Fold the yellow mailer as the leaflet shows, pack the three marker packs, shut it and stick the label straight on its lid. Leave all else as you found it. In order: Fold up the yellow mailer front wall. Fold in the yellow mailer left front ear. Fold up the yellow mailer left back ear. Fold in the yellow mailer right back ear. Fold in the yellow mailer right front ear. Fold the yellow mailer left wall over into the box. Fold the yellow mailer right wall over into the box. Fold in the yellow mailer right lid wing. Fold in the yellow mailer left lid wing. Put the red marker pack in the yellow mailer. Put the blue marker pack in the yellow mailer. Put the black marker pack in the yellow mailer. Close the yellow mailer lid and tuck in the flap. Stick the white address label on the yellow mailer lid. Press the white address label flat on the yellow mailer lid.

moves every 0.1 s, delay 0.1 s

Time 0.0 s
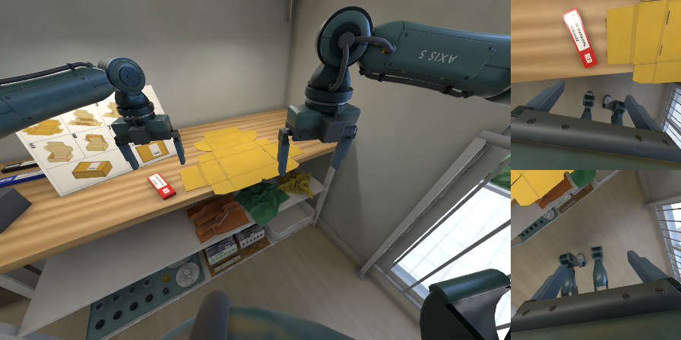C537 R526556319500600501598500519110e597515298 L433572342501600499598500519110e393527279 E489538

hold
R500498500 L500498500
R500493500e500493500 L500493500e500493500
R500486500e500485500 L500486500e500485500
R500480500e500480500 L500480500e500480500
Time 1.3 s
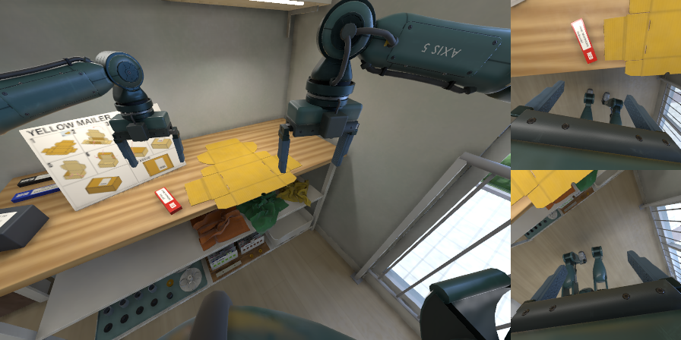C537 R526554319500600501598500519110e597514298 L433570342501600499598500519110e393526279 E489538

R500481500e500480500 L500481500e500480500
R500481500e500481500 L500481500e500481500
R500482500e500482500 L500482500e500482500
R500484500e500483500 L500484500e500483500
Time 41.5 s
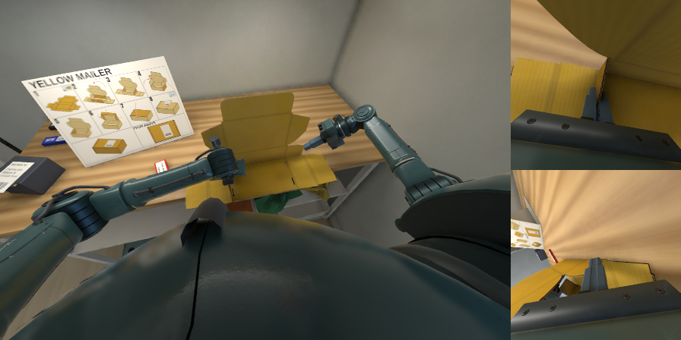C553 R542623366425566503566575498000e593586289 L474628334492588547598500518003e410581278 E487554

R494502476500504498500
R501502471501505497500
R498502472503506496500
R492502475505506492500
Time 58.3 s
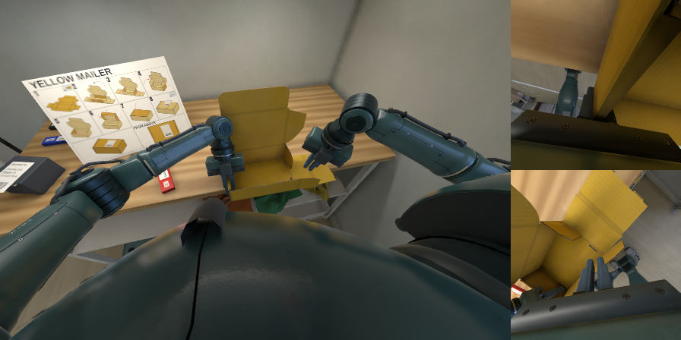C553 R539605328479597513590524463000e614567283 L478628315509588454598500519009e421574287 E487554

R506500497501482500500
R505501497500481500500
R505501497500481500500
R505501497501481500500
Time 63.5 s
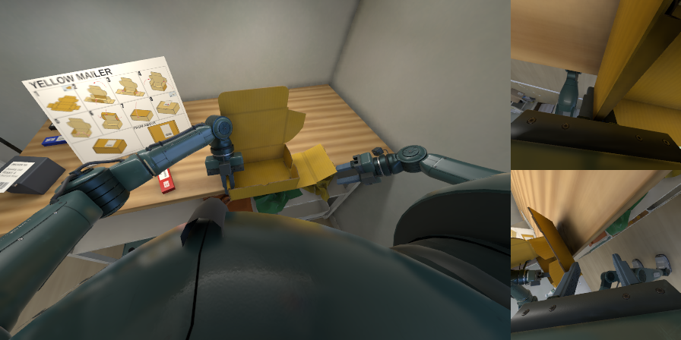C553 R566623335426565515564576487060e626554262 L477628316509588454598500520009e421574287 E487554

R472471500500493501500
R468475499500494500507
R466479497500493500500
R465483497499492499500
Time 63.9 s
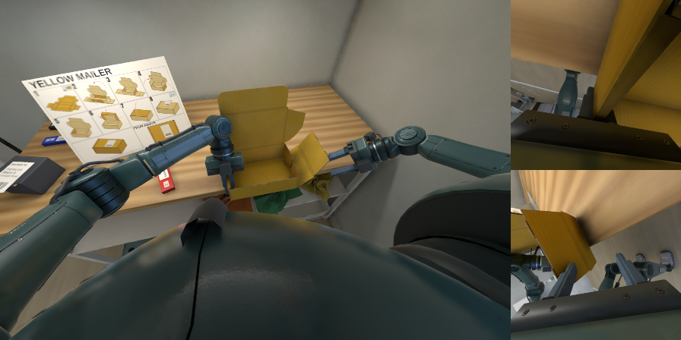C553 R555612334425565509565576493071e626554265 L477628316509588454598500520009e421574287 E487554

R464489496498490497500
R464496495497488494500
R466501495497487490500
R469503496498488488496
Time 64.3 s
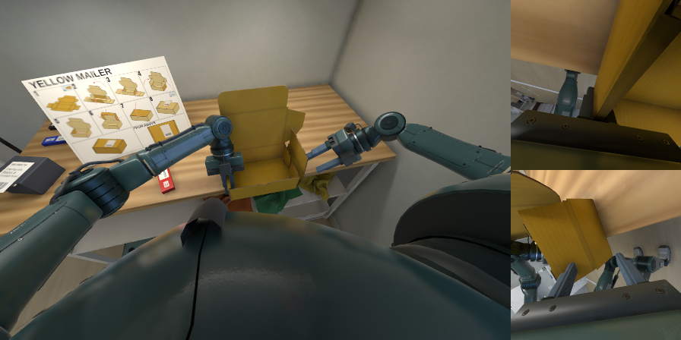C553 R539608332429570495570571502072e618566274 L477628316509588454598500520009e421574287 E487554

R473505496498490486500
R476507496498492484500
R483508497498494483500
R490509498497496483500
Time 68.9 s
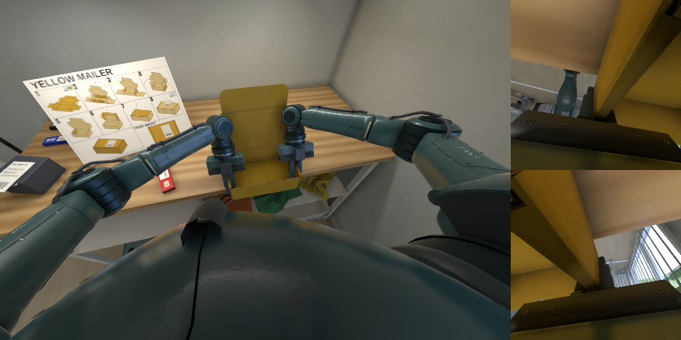C553 R532625329509585448598501520012e585562313 L478628317510588454598499519009e422574288 E487554

R507519488
R507519488481501495500
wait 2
R508519488480501494490
hold
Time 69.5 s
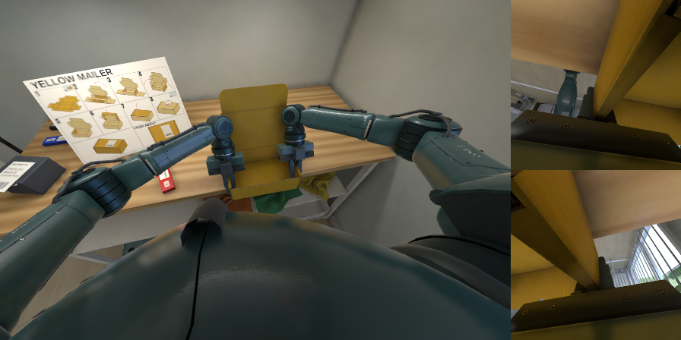C553 R532625329509584447598501520011e584562313 L478628317510588454598499519009e422574288 E487554

R508519488479501494500
R508518487478501494500
R501503503499500500500 L500502504499500500500
R500503503
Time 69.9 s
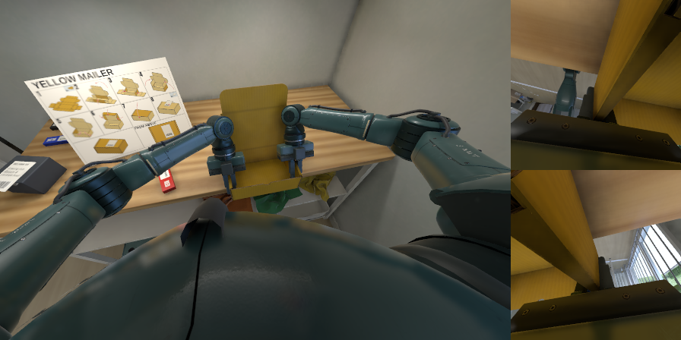C553 R533625329511585448598501521011e586562313 L479628317510589455598499520009e422574288 E487554

L500502502
hold
hold
L500507499
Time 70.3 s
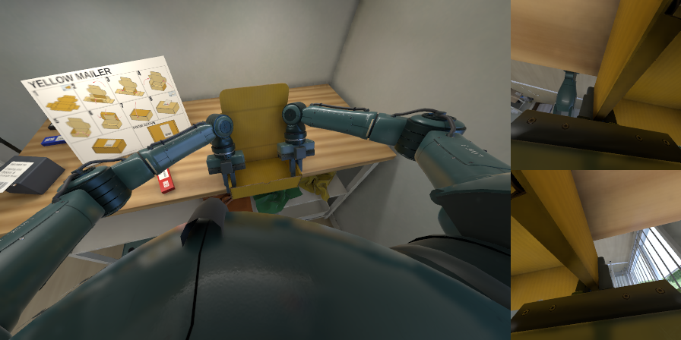C553 R533625329510586450598501520009e585561312 L478628317510588454598499520009e422573287 E487554

L500511499
hold
hold
R499504497498501500500
R499504497500501501500
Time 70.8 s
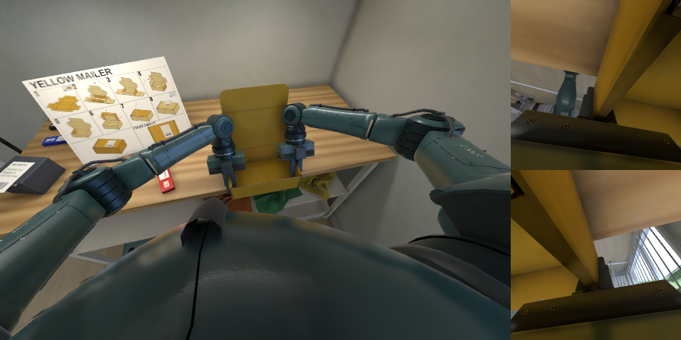C553 R533625329510586450598501520009e585562312 L478628317509589455598500520009e422574287 E487554

R498505497503501501500
R498505498504501501510
R498505498504501501506
hold
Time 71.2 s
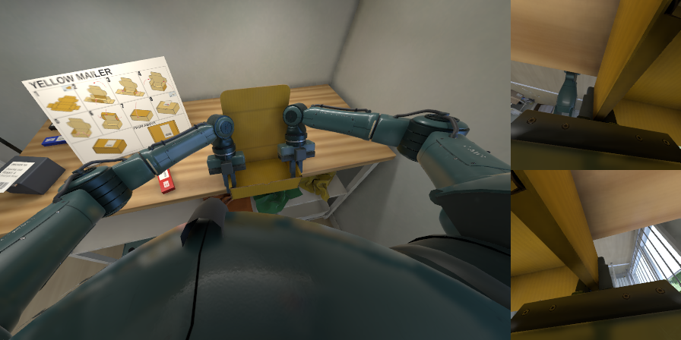C553 R533626329509588453598500519017e587561311 L478628317509589455598500519010e422573287 E487554

hold
hold
hold
hold
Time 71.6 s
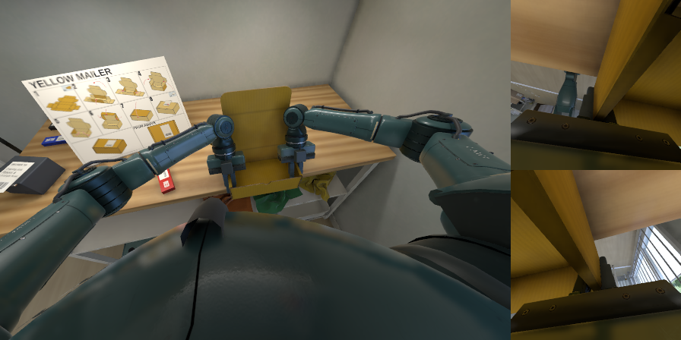C553 R532626328508589455598500518015e588562311 L478628317509589455598500519009e422573287 E487554

hold
R500501500500499500485
R500500500
R500500501
R498499501
hold
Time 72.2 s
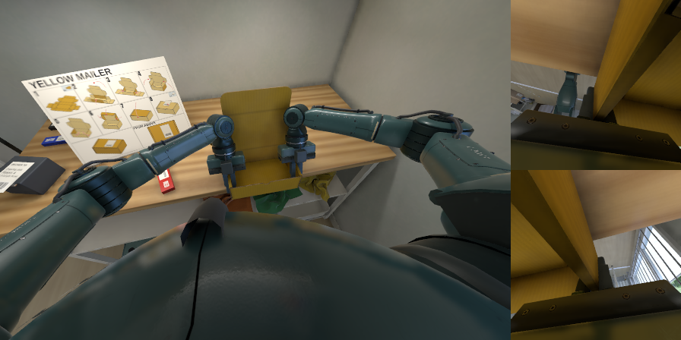C553 R533626328509589455598500519009e588561311 L478628317509589455598500519009e422573287 E487554

R499498501
hold
hold
hold
R500505499495500500504
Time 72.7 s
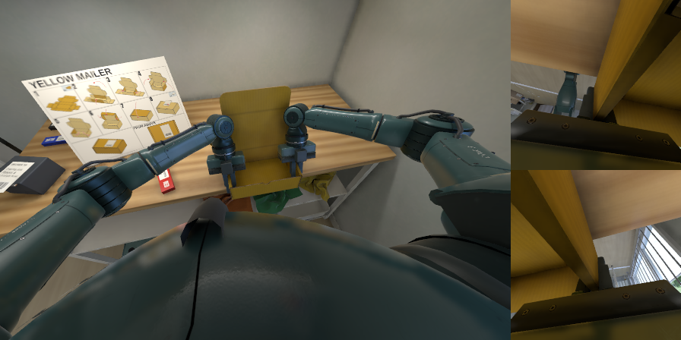C553 R533625328509589455598500519009e588561311 L478628317509589455598499519009e422573287 E487554

R501510497490500499500
R503512495486500498500
R504517494485500497500
R504518494486501497500
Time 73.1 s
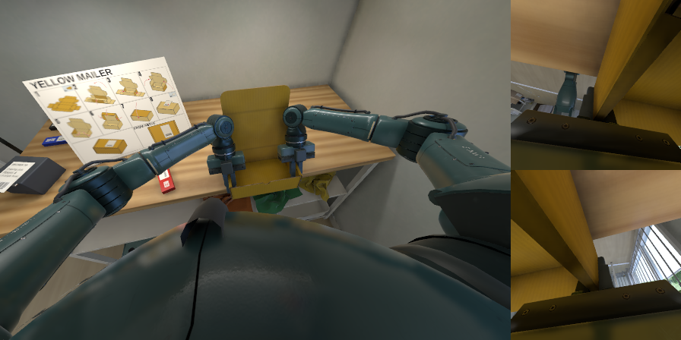C553 R533626329509586451598501519010e586562312 L478628318509589455598499519009e422574288 E487554

hold
hold
hold
R505517493485500497500
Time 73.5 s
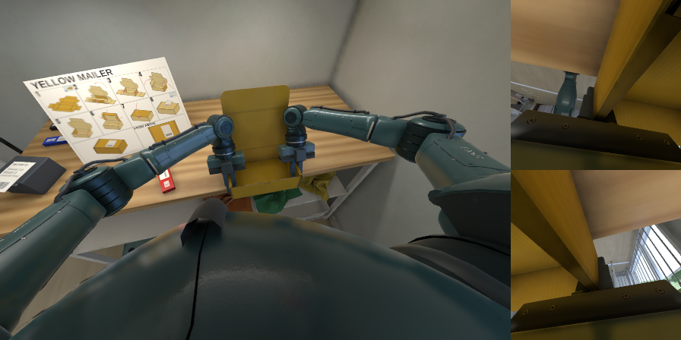C553 R533626329509586450598501519009e586563312 L478628318509589455598499519009e422574288 E487554

R507517491484500497500
R508516490482500496500
R509516489481500496500
R509516489
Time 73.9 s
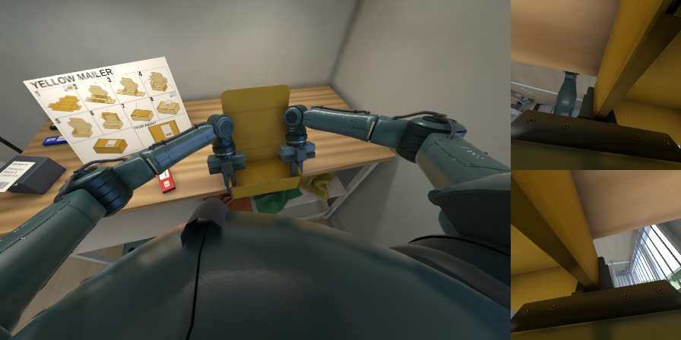C553 R533626328509585448598501519010e586563312 L479628318509589455598499519009e423574288 E487554

hold
hold
R509517489482500496500
R508517488481500496500
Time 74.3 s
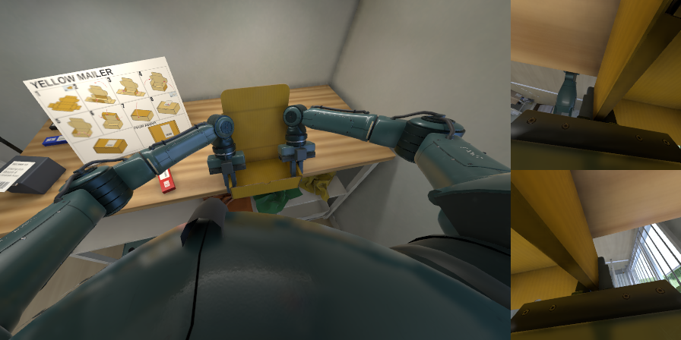C553 R533625328509585447598501519010e586563312 L479628318509589455598499519009e423574288 E487554

R508518488480501495500
R508519488480501495500
R508519488480500496500
hold
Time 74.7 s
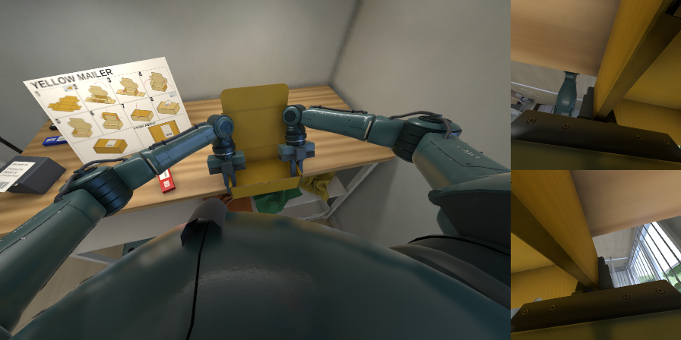C553 R533625328510583445598501519010e585563313 L479628318509589455598499519009e423574288 E487554

hold
hold
R508519488480500495500
R509519487479500495500e479511505
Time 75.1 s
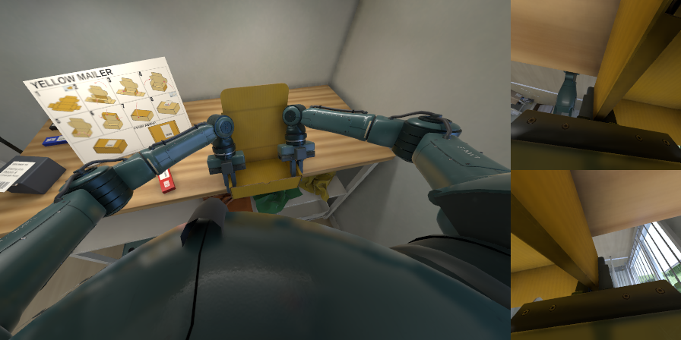C553 R533625328510583445598501519010e585563313 L479628318509589455598499519009e423574288 E487554

R509519487479500495504e479510505
Re480513504
hold
hold
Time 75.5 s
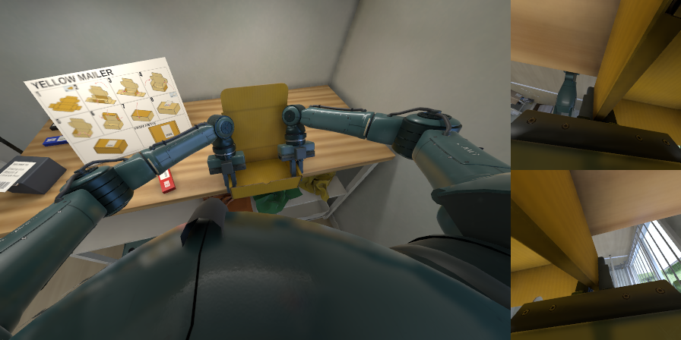C553 R534625328510582444598501519009e584561314 L479628318509589455598499519009e423574289 E487554

hold
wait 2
R508519487479500495490
hold
R508518486478500496500
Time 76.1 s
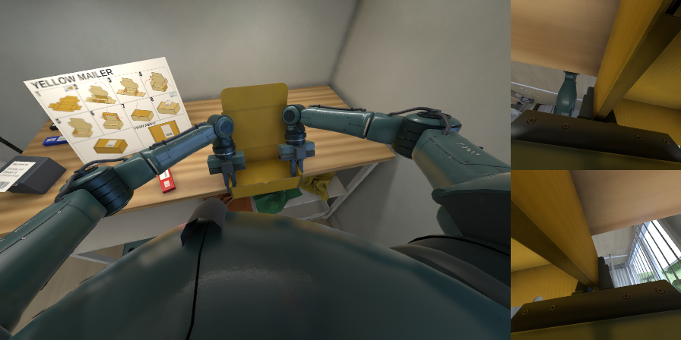C553 R534625328510582443598501519009e584561314 L479628318510589455598499519009e423574289 E487554

R501503504499500500500 L501503503499500500500
hold
hold
L499503499
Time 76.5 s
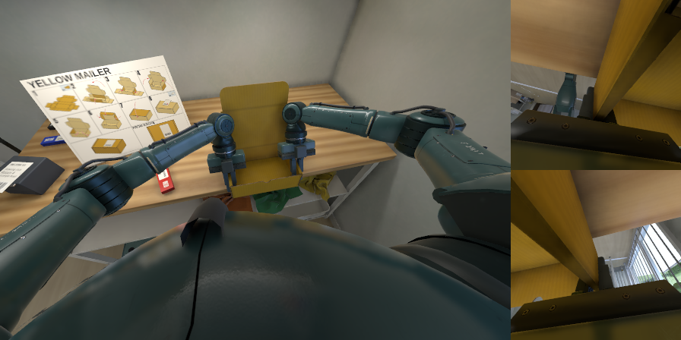C553 R533624328510583445598501520009e584560312 L479628318509589455598500520009e423573288 E487554

hold
L500504499
L500508499
L500510499
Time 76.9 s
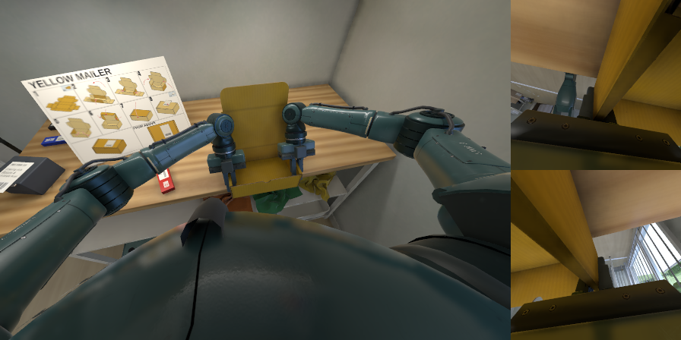C553 R533624328510583446598501520009e584560313 L479628318509589455598500520009e423573288 E487554

L500510499
hold
hold
R500501501500500500500
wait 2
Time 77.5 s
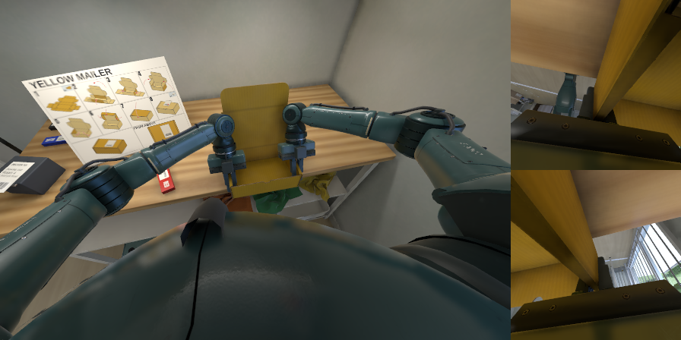C553 R533624328510584446598501520009e585560312 L479628318509589456598500519009e423573288 E487554

hold
R500502499497500500519 L500509499499500499519
R500502498495500499500 L500508499
R500503498 L499506499
L499503498
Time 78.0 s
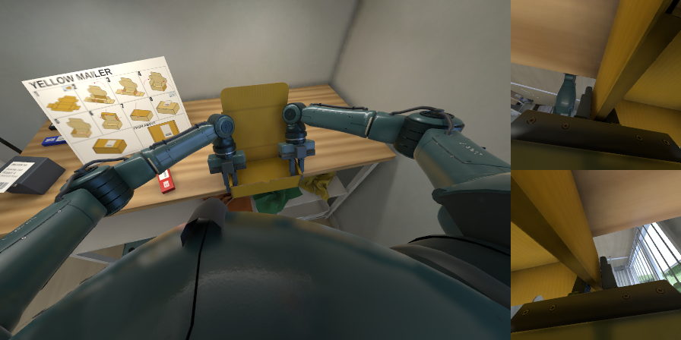C553 R533624328510582444598501519026e584561313 L479629318509590457598499519024e423573288 E487554

R500502499 L500496499
R500497501499500500500 L500487500499500500500
R500487502505500501500 L500475503506500501500
R500478503513501502500 L499467504514501502500e481481503
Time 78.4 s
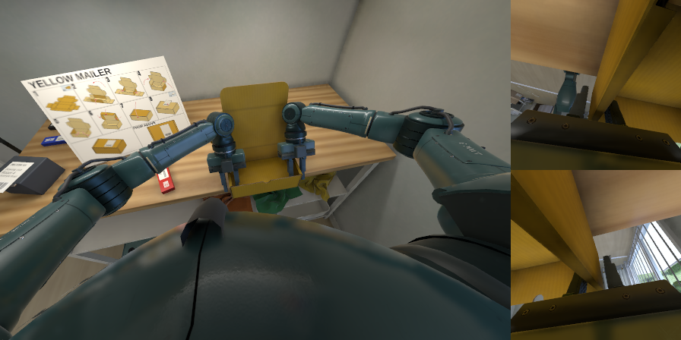C554 R533623328510583445598501519028e586559312 L479624318509590457598500519028e421571287 E487554

R500473504517501503500 L499463504518501503500e478472505
R500474504518501503500 L503466505518500504500e486475506
R501475505518501503500 L516477513517500504500e505482509
R503477506516502504500 L530490520516500503472
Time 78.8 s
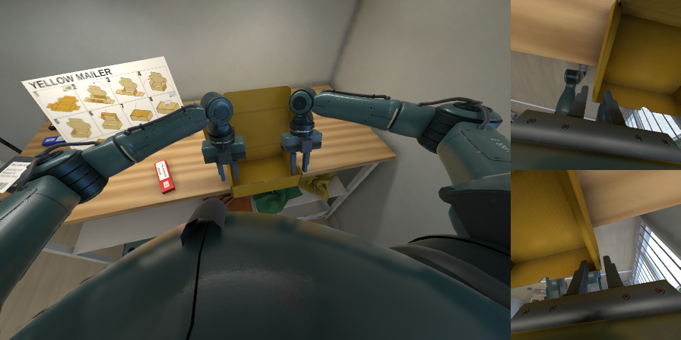C553 R533611330506595468598500518028e596552308 L480609321503598482598500519028e416561291 E487554

R506485508510506508500 L537506527516500503500
R509492510505510512472 L534520530515500502500
R512496511502512514500 L521533529507500501500
R513497511502513514500 L508542526499500500500
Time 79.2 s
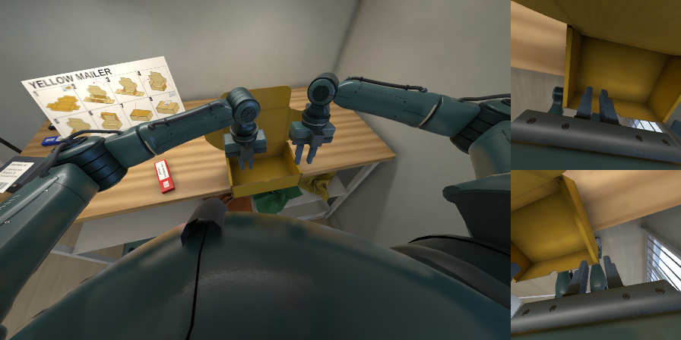C553 R537605334487598483599514506019e606549301 L494616333499600503598500518001e430562294 E487554

R514498512502513514500 L501544519497500499500
R513498512502512513500 L499540511498500499500
R513497513502513513500 L498531505
R513497514502513514500 L499521501
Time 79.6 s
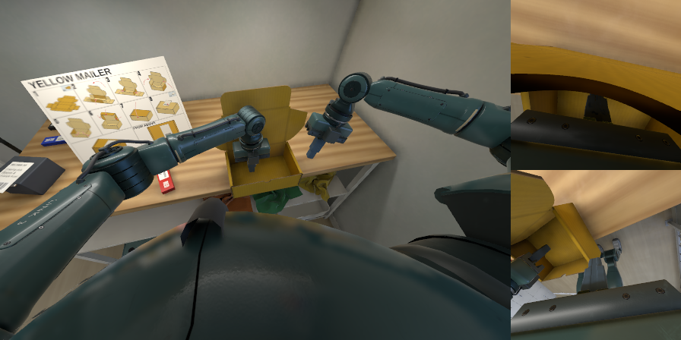C553 R542604338467594489594532490000e614548291 L495631339500600500598500519000e437567292 E487554

R511498517501512513500 L499515500
R507500523501512512500 L499518500
R501502537502512509500
R496503550502512505500
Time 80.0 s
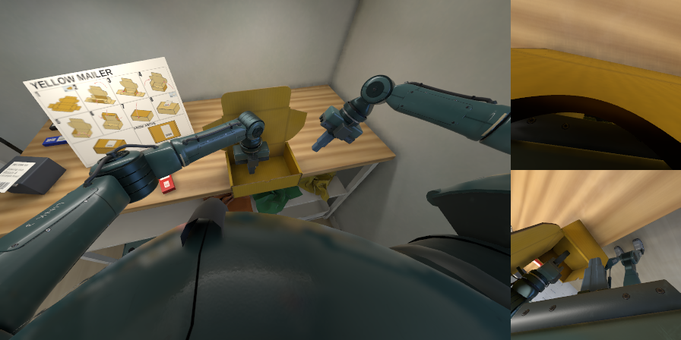C553 R546603348449586500583549474000e617549288 L495632340500600500598500519000e437568293 E487554

R491505556501511504500e478510527
R489505556501511504500e474508530
R486504552502510503500
R483502543502509502500
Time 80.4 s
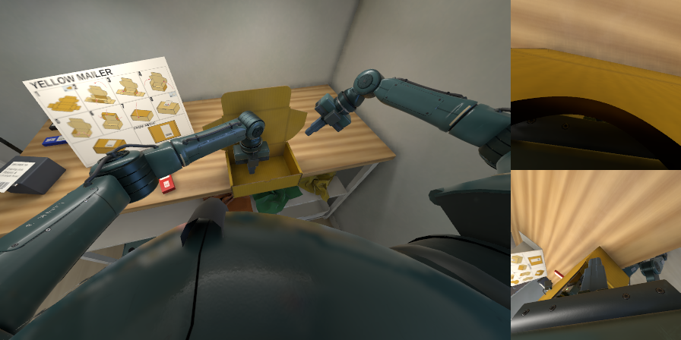C553 R543603371444582510574555462000e606553300 L495632340500600500598500519000e437568293 E487554

R479499519
R478496493501501500500
R490495478502499500500
R504496472502497500500
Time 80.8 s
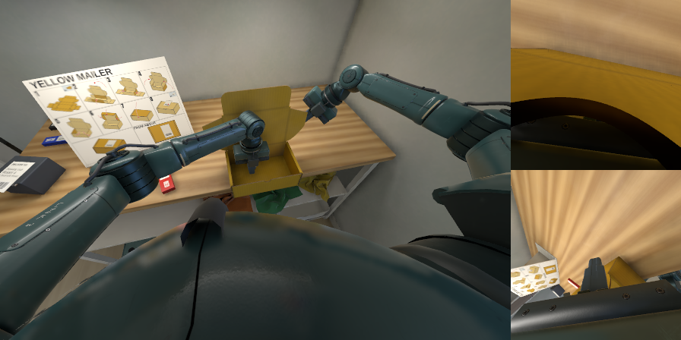C553 R534601373444581516571557460000e605553301 L495632340500600500598500519000e437568293 E487554

R508498470503496500500
R504499468504495500500
R498498468506493499500
R493496471509491499500
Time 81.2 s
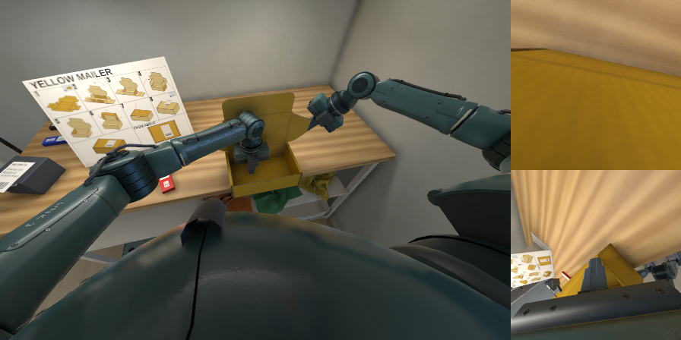C553 R536600361443580517574559468000e614550291 L495632340500600500598500519000e437568293 E487554

R486493478511491497500
R479491485513491495500
R473490497513492495500e493498510
R470492507512493495500e487501518
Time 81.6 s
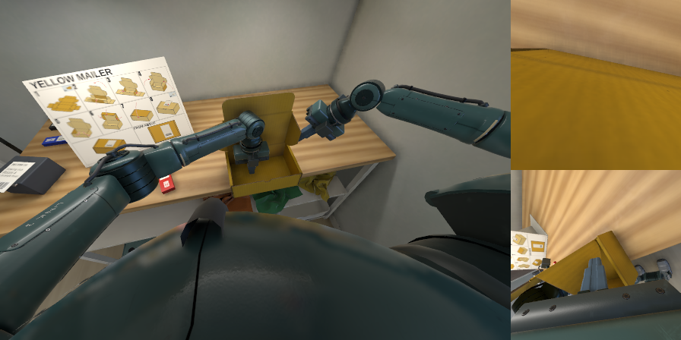C553 R528596352446580526581558491000e615549290 L495632340500600500598500519000e437568293 E487554

R468495515512493496500e482506522
R469499519512493497500e480508522
R470503522511494497500e478509522
R474507524510496497500e479507520
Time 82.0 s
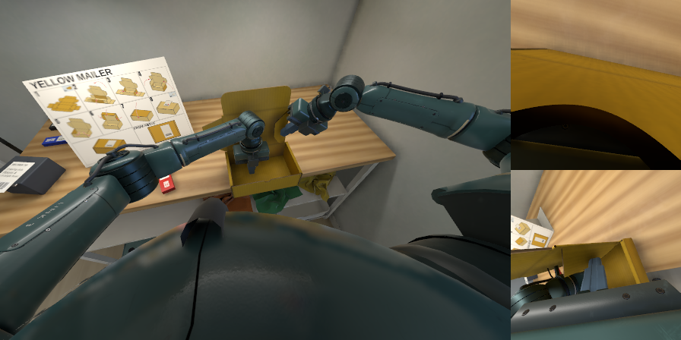C553 R517595357448578534584553507000e607552299 L495632340500600500598500519000e437568293 E487554

R482507520507497499500e485506513
R490505513504498499500
R496504508
hold
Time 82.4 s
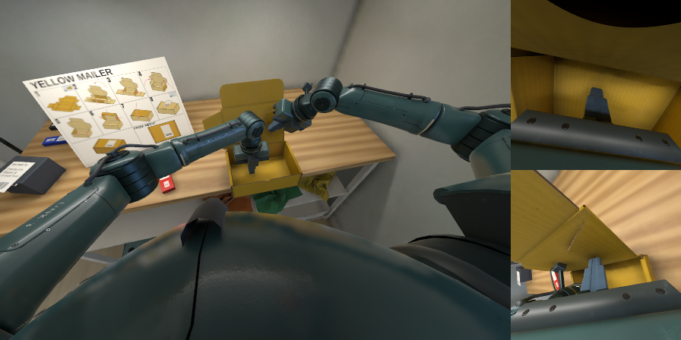C553 R510596363448576539585550516000e603553303 L495632340500600500598500519000e437568293 E487554

hold
hold
R507499498498502501500
R514495492496503502500
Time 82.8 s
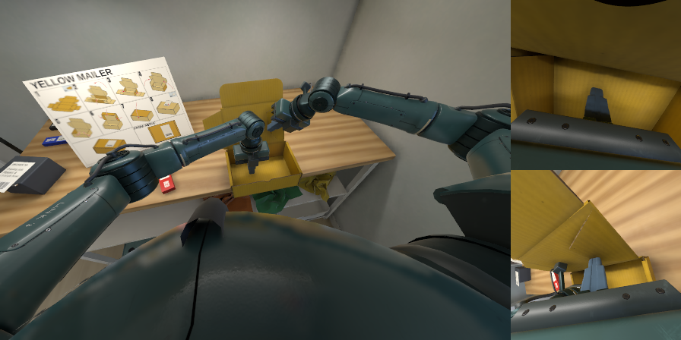C553 R510596363448576539585550515000e604553303 L495632340500600500598500519000e437568293 E487554

R524494485492504503500
R531495480489506505500 L499516500
R532499481488509507500 L499507499e497500500
R529504483488510509500 L499494496e492495502
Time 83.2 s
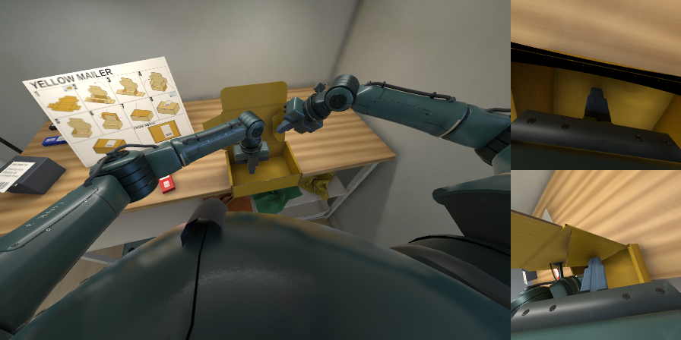C553 R520593355446577534582557503000e613549293 L495632340500600500598500519000e437567293 E487554

R523505482490509508500 L499474488500499497500
R517503479492506504500 L497456481501497495500
R508505476494500496500 L494453476502496494500
R503508474495494488500 L491458476502495493500
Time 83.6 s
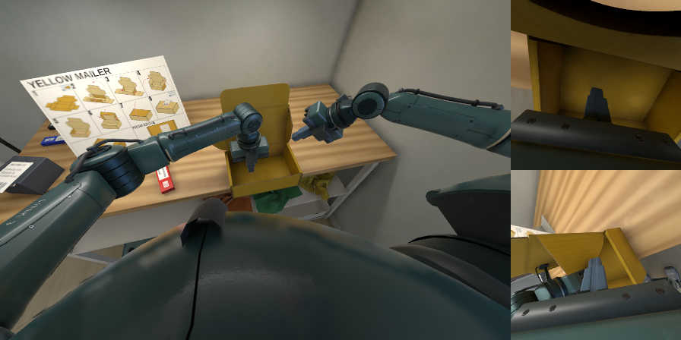C553 R529594346443577530577562486000e619546284 L494618334505600501598495521000e426564292 E487554

R499507473496491484500 L482469481501493490500
R497507474497490484500 L473482488501491488500e454503482
R493509480497490484500 L466491493502489486500
R488511488497490484500 L462495495502489485500
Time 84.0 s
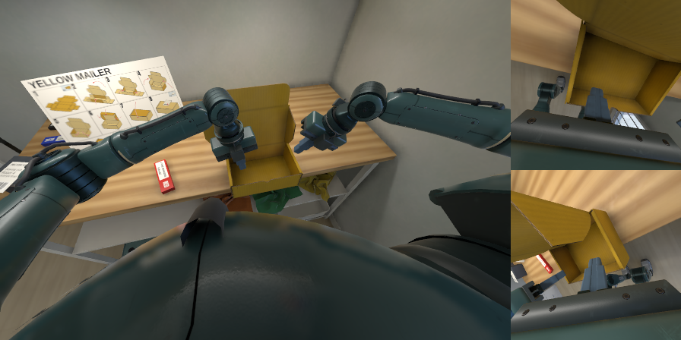C553 R529598335459589519590543494000e616547289 L485607326520598506592479532000e406565285 E487554

R482515498497490483500e469508537 L460496496502489485500
R479517506498490483500 L461496497502489486500
R477518510498490484500 L463496501502489486500
R476519511498491485500 L467497507502489486500
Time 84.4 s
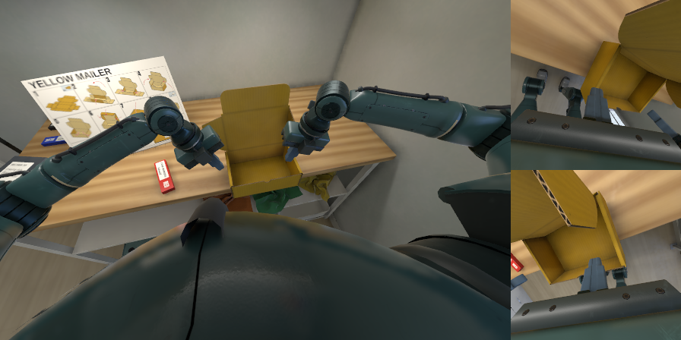C553 R520604334480598510598519507000e600551305 L468604325539591514579459546000e388569268 E487554

R478522513497492486500 L474498523503489490500
R482527516496493489500 L482500540503489494500
R488536519495496493500 L487501551503489496500
R493542519495499497500 L490501554503489497500
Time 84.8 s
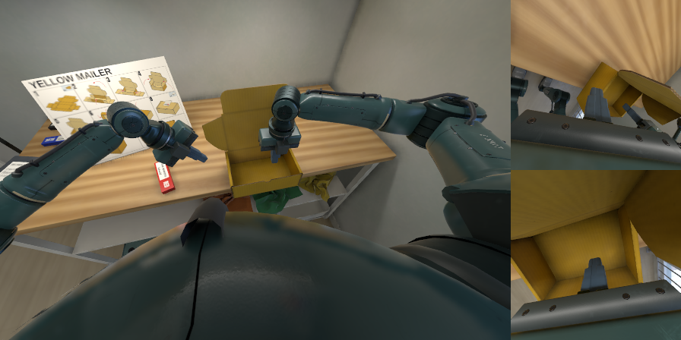C553 R512615341498600504598501518000e582556315 L458604337548584525563447556000e386570266 E487554

R496538512 L492501554503489497500e518497522
R498531505499500501500 L497500549503489497500
R500523501 L512497528
R501518500 L526494506502498500500
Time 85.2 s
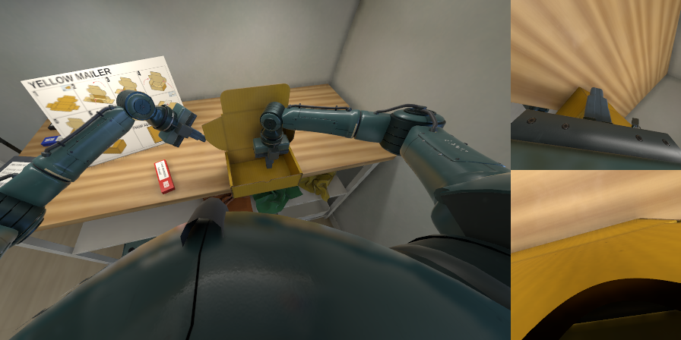C553 R510630345500600499598500518000e577562314 L455604359547581536551442563000e394569274 E487554

R500515500 L521495486502501501500
L509497474502503502500
L504500469503504502500
L508500468504505503500
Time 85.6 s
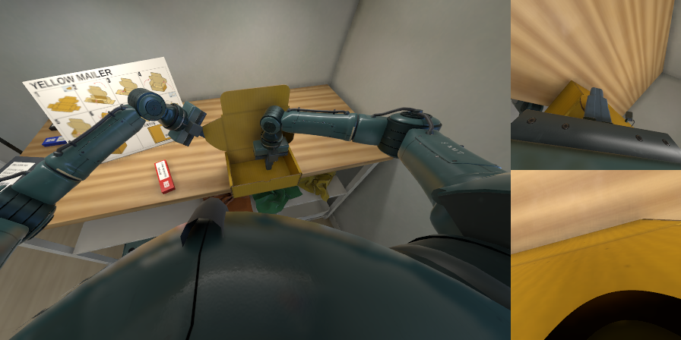C553 R510630346500600500598500518000e577562315 L462602352547580538554441560000e391571271 E487554

L513499471505507504500
L517498475507508505500
L522495482509509507500e500497502
L527491491510509509500
